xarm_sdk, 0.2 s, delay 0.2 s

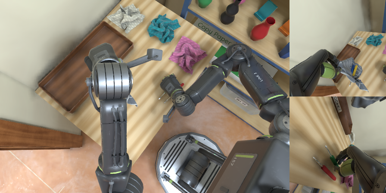R 436 -216 31, -5 -50 -87, 99 -11 0, 9, tips 15 36 124, 21 59 125, 4 60 125, -13 54 122, -27 57 109. L 578 -33 396, 0 -4 -100, -90 44 -2, 0, tips 16 -44 122, 21 -57 125, 4 -54 124, -12 -52 122, -27 -54 109. Base. Camera 375 97 933, 14 -21 -97, -81 -59 1
right.set_servo_cartesian([435.6, -215.8, 31.0, 179.8, 30.0, 83.5])
right.set_gripper_position(77)
right.move_thumb(15.4, 36.2, 123.7)
right.move_index(21.1, 59.4, 125.0)
right.move_middle(3.5, 60.3, 124.9)
right.move_ring(-12.5, 54.4, 121.8)
right.move_little(-27.2, 56.9, 109.3)
left.set_servo_cartesian([578.2, -33.4, 396.0, -179.1, -2.4, -116.1])
left.set_gripper_position(0)
left.move_thumb(15.7, -43.6, 122.2)
left.move_index(21.1, -56.7, 125.2)
left.move_middle(4.2, -54.3, 124.0)
left.move_ring(-12.5, -51.7, 121.7)
left.move_little(-27.4, -53.5, 109.5)
base.move(0.0, 0.0, 0.0)

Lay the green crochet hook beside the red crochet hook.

right.set_servo_cartesian([435.1, -216.1, 18.5, 179.9, 32.0, 83.6])
right.set_gripper_position(0)
right.move_thumb(15.9, 42.9, 121.7)
right.move_index(20.7, 54.1, 123.2)
right.move_middle(3.7, 58.2, 124.1)
right.move_ring(-12.6, 54.8, 121.8)
right.move_little(-27.2, 57.2, 109.4)
left.set_servo_cartesian([578.1, -33.4, 396.3, -179.1, -2.4, -116.1])
left.move_thumb(16.6, -51.3, 119.3)
left.move_index(20.2, -50.6, 122.6)
left.move_middle(4.3, -53.0, 123.4)
left.move_ring(-12.5, -52.5, 121.8)
base.move(0.0, -0.1, 0.0)
